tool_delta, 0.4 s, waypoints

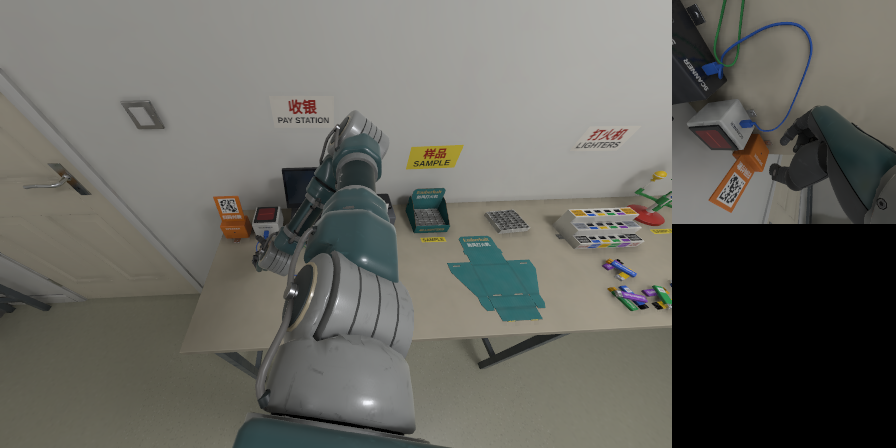R -247 596 454, -64 14 76, 7 99 -12, 18, tips 15 24 125, 15 69 126, 6 44 74, -10 40 66, -22 40 59. Base. Head -83 48. Camera 1544, 0 74 67, 100 0 0

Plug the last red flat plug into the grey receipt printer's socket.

R607522422457525496501t500500500i499501500m500500500r500500500l500500500 B500500500
